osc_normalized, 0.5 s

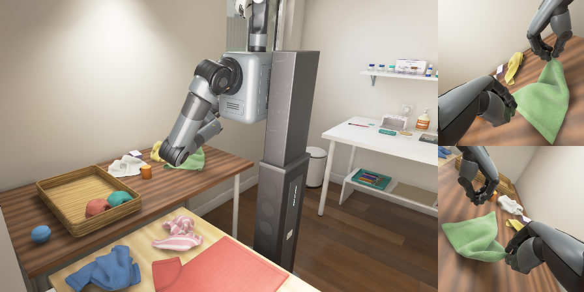R 504 -121 852, 0 2 -100, 55 84 1, 1, tips 16 41 122, 24 58 124, 6 59 124, -13 54 121. L 412 27 855, 2 0 -100, -98 -20 -1, 0, tips 16 -47 120, 24 -54 124, 6 -55 123, -13 -52 121. Base. Camera -560 910 1378, 61 -70 -36, -75 -66 2

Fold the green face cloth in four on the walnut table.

[0.001, -0.013, 0.115, 0.005, -0.012, -0.192, 1.00, 0.000, 0.000, 0.000, 0.000, 0.000, 0.000, 0.000, 0.000, 0.000, 0.001, -0.006, 0.000, 0.073, 0.033, 0.112, -0.005, -0.015, -0.044, 1.00, -0.011, 0.069, 0.040, 0.006, -0.031, 0.026, 0.000, 0.009, 0.011, 0.002, 0.011, 0.000, 0.000, 0.000, 0.000]
